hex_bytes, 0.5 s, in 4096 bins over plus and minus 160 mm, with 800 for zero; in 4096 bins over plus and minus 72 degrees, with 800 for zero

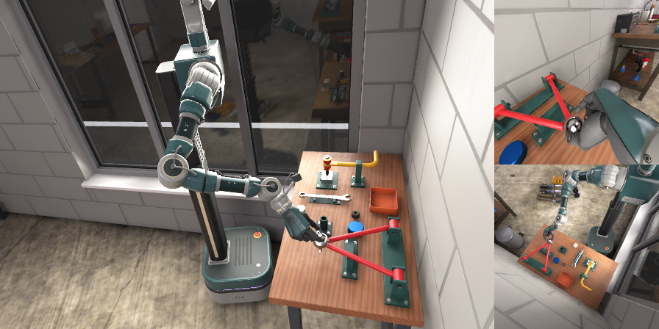R 115 890 800, 65 76 6, 10 0 -100, 25, tips 15 19 125, 15 73 126, 7 44 67, -10 41 59, -22 41 53. Base. Camera 1010, -8 58 81, 99 14 0

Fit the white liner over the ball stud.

8123DE73A7A47FF86CA8B7FD7A38007FF85F8018007F68358027EC8408007FC831800800800
